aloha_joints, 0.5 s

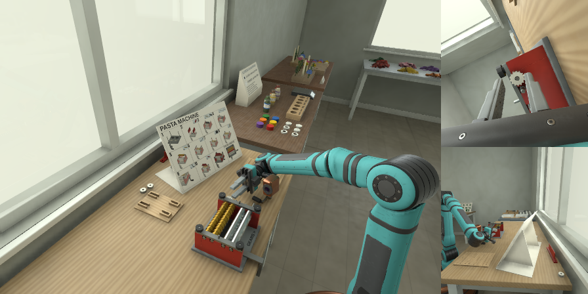R joints 37 5 118 74 104 156, 592 -136 82, 28 96 -8, -22 -2 -97, 31. Base. Camera 358 576 740, 34 -78 -53, -90 -43 6
[0.640, 0.091, 2.063, 1.299, 1.815, 2.718, 0.28, 0.000, 0.000, 0.000]

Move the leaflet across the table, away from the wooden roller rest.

[0.638, 0.060, 1.968, 1.230, 1.815, 2.242, 0.31, 0.000, 0.000, 0.000]
